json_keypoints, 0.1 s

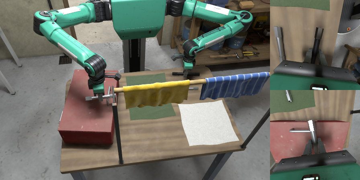R 660 -263 197, 1 -1 -100, 100 1 1, 20. L 400 259 14, 0 1 -100, -98 18 0, 22. Base. Camera 1380 -193 1091, -63 9 -77, 14 99 0
{"right": {"points": [658.9, -262.1, 317.5, 639.4, -263.1, 197.4, 679.9, -262.9, 197.6]}, "left": {"points": [399.6, 257.9, 133.9, 379.5, 262.5, 13.9, 420.4, 255.2, 14.0]}, "base": [0.0, 0.0, 0.000]}

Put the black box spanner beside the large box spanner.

{"right": {"points": [659.1, -262.2, 317.8, 642.3, -263.0, 197.7, 677.2, -262.9, 197.9]}, "left": {"points": [400.7, 256.2, 139.1, 383.5, 260.2, 19.1, 418.6, 253.9, 19.1]}, "base": [-0.2, 0.0, 0.000]}
